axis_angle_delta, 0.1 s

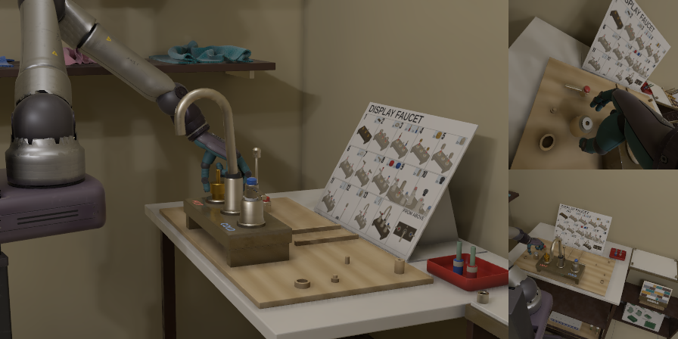R 520 123 80, 0 0 -100, 80 -60 0, 64, tips 15 7 124, 24 86 125, 6 86 125, -10 40 66, -21 39 59. Base. Camera -380 -1370 479, 54 82 -20, 84 -55 0

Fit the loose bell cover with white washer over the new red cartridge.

position: -0.1 0.0 -2.0; rotation: -0.24 0.66 -0.72 0.1; gripper: 5.4; thumb: 0.0 0.6 0.0; index: 0.0 -0.5 0.0; middle: 0.0 -0.5 0.0; little: -0.1 0.0 0.0
base: 0.0 0.0 0.0
